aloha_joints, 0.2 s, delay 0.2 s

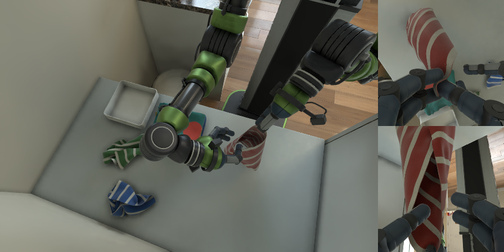R joints 3 27 76 67 -110 155, 513 -93 278, -67 41 -62, -47 -88 -7, 24, tips 0 -21 145, 12 20 147, -12 20 147. L joints -38 2 131 -14 -79 -160, 457 -41 331, 23 -18 -96, 93 -26 27, 0, tips 0 2 140, 12 -6 144, -12 -4 144. Torso joints 768. Base. Camera 709 -109 831, -32 -20 -93, -43 90 -5
[-0.670, 0.041, 2.290, -0.251, -1.375, -2.800, 0.00, 0.000, 0.002, 0.140, 0.012, -0.006, 0.144, -0.012, -0.004, 0.144, 0.045, 0.474, 1.321, 1.173, -1.917, 2.703, 0.19, 0.000, -0.021, 0.145, 0.012, 0.020, 0.147, -0.012, 0.020, 0.147, 0.768, 0.000, 0.000, 0.000]

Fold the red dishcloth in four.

[-0.670, 0.041, 2.290, -0.251, -1.375, -2.801, 0.00, 0.000, -0.015, 0.129, 0.012, 0.010, 0.136, -0.012, 0.013, 0.136, 0.045, 0.474, 1.321, 1.173, -1.917, 2.703, 0.19, 0.000, -0.022, 0.145, 0.012, 0.020, 0.146, -0.012, 0.020, 0.146, 0.768, 0.000, 0.000, 0.000]
